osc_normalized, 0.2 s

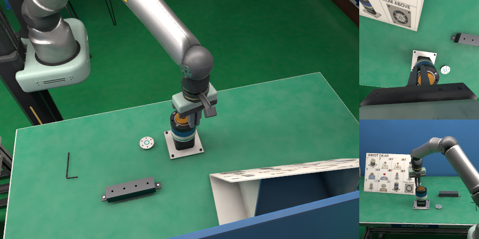R 438 -468 146, 0 0 -100, -97 -23 0, 7. Camera 291 -962 827, 13 60 -79, 97 -23 -2

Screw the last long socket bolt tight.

[0.000, 0.002, 0.000, 0.001, 0.001, -0.012, 0.60]
